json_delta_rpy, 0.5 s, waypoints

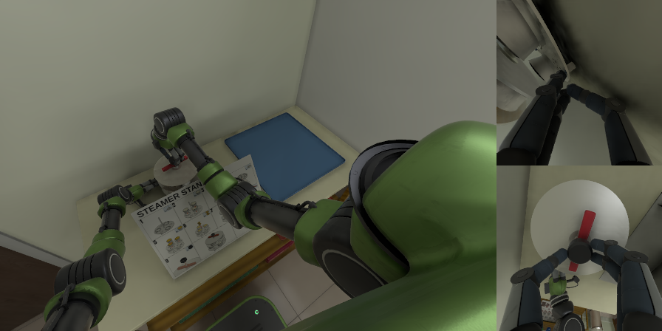R 734 -89 176, 0 -1 -100, -88 -47 0, 32, tips 0 -25 144, 12 25 146, -12 23 146. L 782 21 22, 41 -77 -48, 31 62 -72, 0, tips 0 -9 135, 12 -28 158, -12 -12 156. Base. Head -33 51. Camera 97 -41 838, 52 -34 -78, -54 -84 0

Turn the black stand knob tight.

{"right": {"position": {"x": -0.7, "y": 0.3, "z": 0.8}, "rotation": {"roll": 0.3, "pitch": 0.2, "yaw": 68.0}, "grip": 0.30, "thumb": {"thumb_x": 0.0, "thumb_y": -2.6, "thumb_z": 0.0}, "index": {"index_x": 0.0, "index_y": 3.6, "index_z": 0.0}, "middle": {"middle_x": 0.0, "middle_y": 2.9, "middle_z": 0.0}}, "left": {"position": {"x": -2.2, "y": 0.2, "z": -5.6}, "rotation": {"roll": 1.0, "pitch": 0.4, "yaw": 0.2}, "thumb": {"thumb_x": 0.0, "thumb_y": -2.0, "thumb_z": -1.4}, "index": {"index_x": 0.0, "index_y": 18.0, "index_z": -2.4}, "middle": {"middle_x": 0.0, "middle_y": 2.0, "middle_z": -0.5}}, "base": {"forward": -0.4, "left": 0.2, "turn_left": 0.0}, "head": {"pan": -0.2, "tilt": 0.0}}
